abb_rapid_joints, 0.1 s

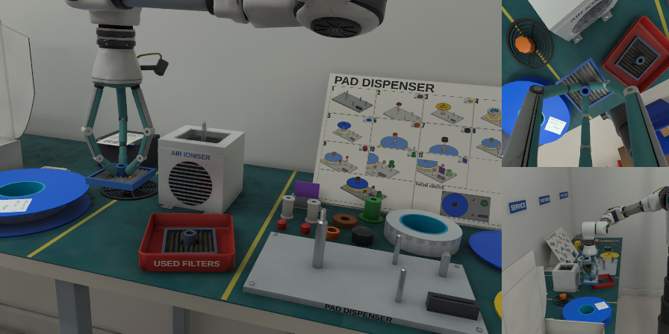R joints 70 27 -89 115 70 -90 -117, 472 5 113, 0 0 -100, -90 -43 0, 16, tips 0 -14 199, 12 8 199, -12 8 199. Torso joints 426. Base. Camera -164 -382 362, 92 22 -32, 25 -97 6
MoveAbsJ [70.4,26.6,-88.9,115.0,69.9,-90.4,-117.2], vmax, fine, tool0;
g_MoveTo 15.8;
Set_thumb [0.0,-14.2,198.9];
Set_index [12.2,7.6,198.9];
Set_middle [-12.1,7.8,199.0];
Set_torso [426.2];
Set_base [0.0,0.0,0.0];

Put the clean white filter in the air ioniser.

MoveAbsJ [76.3,27.5,-83.8,114.0,78.0,-94.9,-120.1], vmax, fine, tool0;
g_MoveTo 1.1;
Set_thumb [0.0,-2.8,195.3];
Set_index [-1.1,-0.8,193.5];
Set_middle [1.1,-0.9,193.6];
Set_base [-0.1,-0.1,0.0];
